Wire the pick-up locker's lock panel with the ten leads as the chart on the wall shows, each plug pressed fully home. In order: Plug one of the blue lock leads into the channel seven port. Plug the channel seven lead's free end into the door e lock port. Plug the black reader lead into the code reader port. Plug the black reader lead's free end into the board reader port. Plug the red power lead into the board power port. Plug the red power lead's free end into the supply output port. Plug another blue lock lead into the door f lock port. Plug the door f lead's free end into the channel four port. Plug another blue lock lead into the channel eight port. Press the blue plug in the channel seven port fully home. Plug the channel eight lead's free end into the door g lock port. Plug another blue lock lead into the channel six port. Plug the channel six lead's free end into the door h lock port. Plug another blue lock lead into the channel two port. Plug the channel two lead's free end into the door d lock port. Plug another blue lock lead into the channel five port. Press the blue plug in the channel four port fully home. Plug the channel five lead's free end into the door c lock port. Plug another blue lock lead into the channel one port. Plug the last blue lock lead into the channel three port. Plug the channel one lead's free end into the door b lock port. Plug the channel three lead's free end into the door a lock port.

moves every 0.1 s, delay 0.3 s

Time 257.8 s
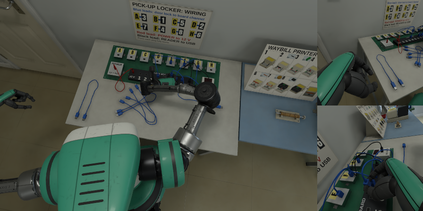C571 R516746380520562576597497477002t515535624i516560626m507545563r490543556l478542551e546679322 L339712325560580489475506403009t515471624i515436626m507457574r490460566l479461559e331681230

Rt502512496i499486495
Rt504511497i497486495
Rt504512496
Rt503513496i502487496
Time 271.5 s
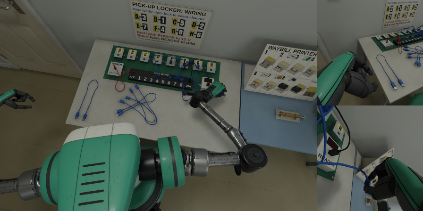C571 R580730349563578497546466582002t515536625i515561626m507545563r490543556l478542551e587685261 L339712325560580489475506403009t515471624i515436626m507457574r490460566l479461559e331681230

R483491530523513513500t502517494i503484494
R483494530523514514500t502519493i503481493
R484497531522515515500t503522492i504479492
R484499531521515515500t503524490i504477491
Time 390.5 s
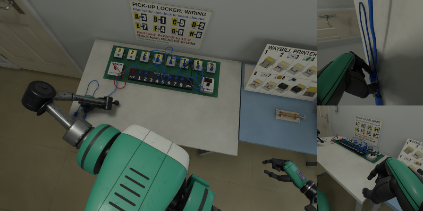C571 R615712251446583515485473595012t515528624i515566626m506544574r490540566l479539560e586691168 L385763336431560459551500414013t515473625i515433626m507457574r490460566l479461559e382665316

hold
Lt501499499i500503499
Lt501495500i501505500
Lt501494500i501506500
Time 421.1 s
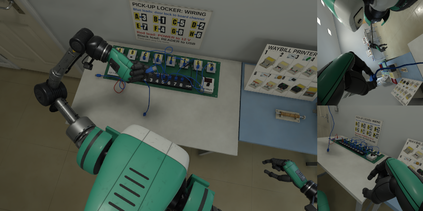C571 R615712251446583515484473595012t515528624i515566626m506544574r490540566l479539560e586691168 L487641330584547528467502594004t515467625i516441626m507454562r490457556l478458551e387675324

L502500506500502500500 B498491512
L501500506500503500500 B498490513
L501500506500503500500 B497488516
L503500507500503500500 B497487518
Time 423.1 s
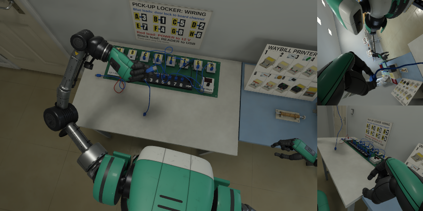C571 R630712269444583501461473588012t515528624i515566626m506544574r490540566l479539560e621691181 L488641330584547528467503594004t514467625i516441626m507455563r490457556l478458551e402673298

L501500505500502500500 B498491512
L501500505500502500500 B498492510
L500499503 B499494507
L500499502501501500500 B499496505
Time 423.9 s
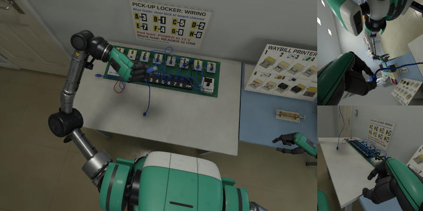C571 R632712274444583497456473585012t515528624i515566626m506544574r490540566l479539560e630691186 L488641330584547528467502594004t514467625i516441626m507455563r490457556l478458551e408672292

hold
L503512506
L506524513499499499500
L507534518495496495500
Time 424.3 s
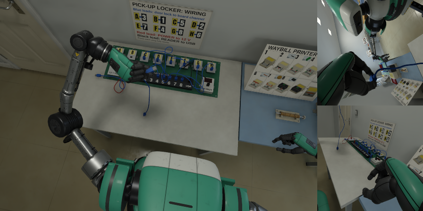C571 R632712274444583497456473585012t515528624i515566626m506544574r490540566l479539560e630691186 L488641330584547528467502594004t514467625i516441626m507455563r490457556l478458551e408672292

L507537519490492491500
L507537518485489486500
L507535516482487484500
L507533515479486482500t501484495i503517494
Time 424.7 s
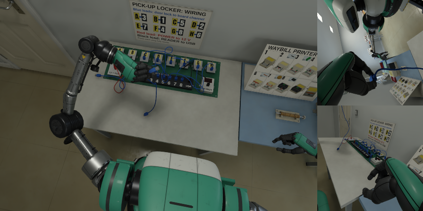C571 R632712274444583497456473585012t515528624i515566626m506544574r490540566l479539560e630691186 L490651336584545530463508593004t514467625i516441626m507455563r490457556l478458551e407677292

L507531514478486482500t501482494i503519493
L506529514478486482500t502479493i504522492
L506527513477487482500t503477491i505524490
L506526512477487481500t504474490i505526488
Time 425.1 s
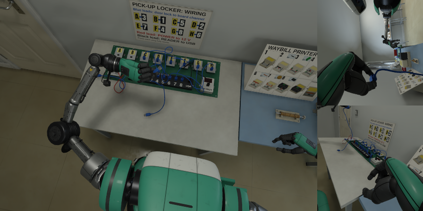C571 R632712274444583497456473585012t515528624i515566626m506544574r490540566l479539560e630691186 L493666344588532536452546575003t513467625i516441626m507455563r490457556l478458551e398690283

L506525511476487481500t505472489i504528487
L505524511476487481500e494515487
L505523511476487481500
L505522511476486481500t506472489
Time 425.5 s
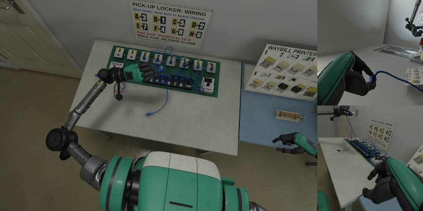C571 R632712274444583497456473585012t515528624i515566626m506544574r490540566l479539560e630691186 L496677349587522544458579545003t512466625i516442626m507455563r490457556l478458551e395698277

L505521511475486481500
L505521511475486480500
L505520511476487481500
L503517509480488484500t508472489
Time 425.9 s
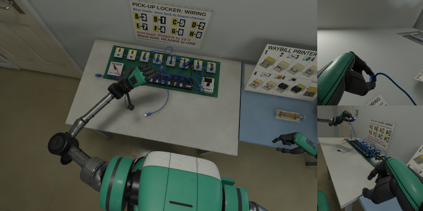C571 R632712274444583497456473585012t515528624i515566626m506544574r490540566l479539560e630691186 L498686354583516553477597508003t511466624i517442626m507455563r490457556l478458551e395707273

L502513508484490487500e533560481
L501511507486490488500e545562477
L501509505488492489500e544550479
L501508504490493491500e520521491
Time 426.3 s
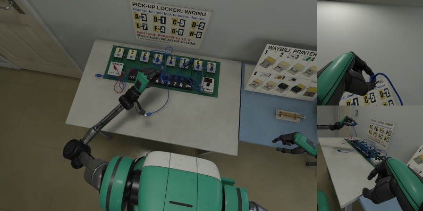C571 R632712274444583497456473585012t515528624i515566626m506544574r490540566l479539560e630691186 L499694358578515561500597477003t511466625i517442626m507455563r490457556l478458551e404729267

L501508505491493492500t508478492i503521491e497496503
L500510506490493493500t508485496i501513496m500499499e491489508
L501509505490493493500i501513495e496493507
L502510505488492491500t505483495i502514495e502499507
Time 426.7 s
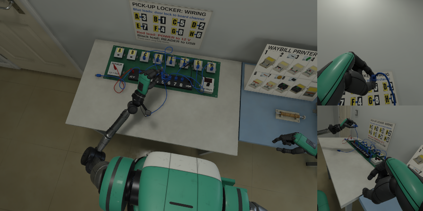C571 R632712274444583497456473585012t515528624i515566626m506544574r490540566l479539560e630691186 L500698360573514567517591463003t512467625i517442626m507455563r490457556l478458551e413740262

L503514508484489487500t501485495
L503520510479485484500
L504521511477483483500t500483494i503517494m500501501
L504521511477482483500t501480493i504520492
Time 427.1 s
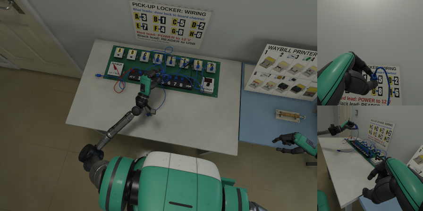C571 R632712274444583497456473585012t515528624i515566626m506544574r490540566l479539560e630691186 L500702363567516572534580451004t517467625i516441626m507454562r490457556l478458551e414740265

L503521512478481483500t501478492i504522491
L502521513478480484500t501476490i504525489
L500521514478479485500t502473489i503527487
L498522514478479486500t504472489i504528487
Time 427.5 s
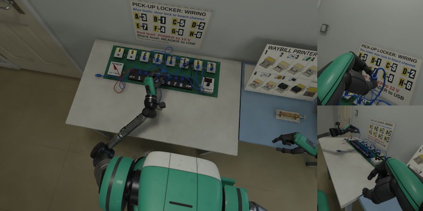C571 R632712274444583497455473585012t515528624i515566626m506544574r490540566l479539560e630691186 L501712369553525581565550442003t516466625i518441626m507455563r490457556l478458551e430747268

L496522515479478487500e547497517
L493521516480477489500e543490520
L489520518480477491500e541487521
L485521518480477492500e537484520
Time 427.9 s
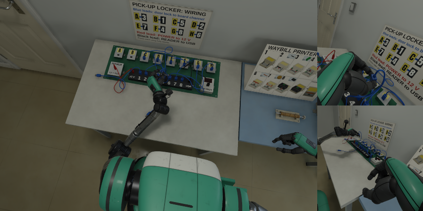C571 R632712274444583497455473585012t515528624i515566626m506544574r490540566l479539560e630691186 L499722375536541584587517455003t514466625i516442626m507455563r490457556l478458551e450750273

L482522519482478493500
L482524518485482495500
L483531515491490497500
L486533511496496499500
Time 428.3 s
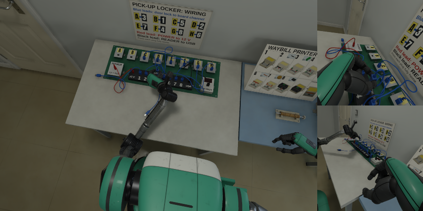C571 R632712274444583497456473585012t515528624i515566626m506544574r490540566l479539560e630691186 L494730381518558579598498479003t514466625i516442626m507455563r490457556l478458551e462746279

L490529507
L495520503
L499510500t504477492i504523491
Lt502485496i502515495m499499499
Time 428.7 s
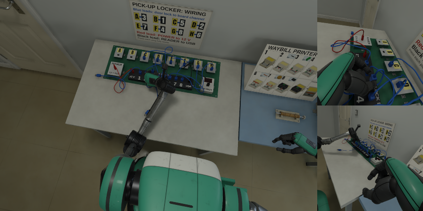C571 R632712274444583497456473585012t515528624i515566626m506544574r490540566l479539560e630691186 L487744387510566574599493493003t514466625i516442626m507455563r490457556l478458551e467743282

Lt502486496i502514495
L500500500
hold
L499501500501501501500
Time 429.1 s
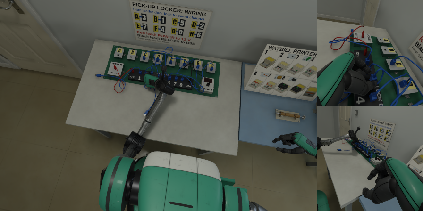C571 R632712274444583497456473585012t515528624i515566626m506544574r490540566l479539560e630691186 L487747387510566574600493493004t515467625i516441626m507455562r490457556l478458551e466743281

L498502500501503503500
L498505500501504505500
L499505500501505505500
L500505499501505504500
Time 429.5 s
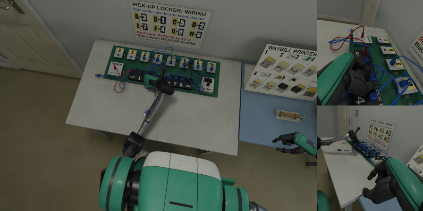C571 R632712274444583497456473585012t515528624i515566626m506544574r490540566l479539560e630691186 L486748387510566574599495491004t515467625i516441626m506454562r490457556l478458551e465744281

hold
hold
hold
hold
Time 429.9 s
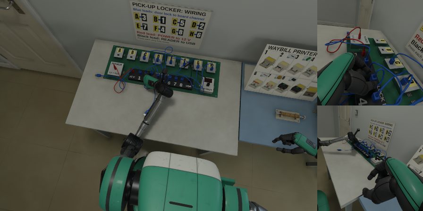C571 R632712274444583497456473585012t515528624i515566626m506544574r490540566l479539560e630691186 L486749387511566575599500485004t515467625i516441626m506454562r490457556l478458551e463745279

hold
L499499500
hold
L499499500
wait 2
L504499501500500501500
L507499502
L506501502
L502502500
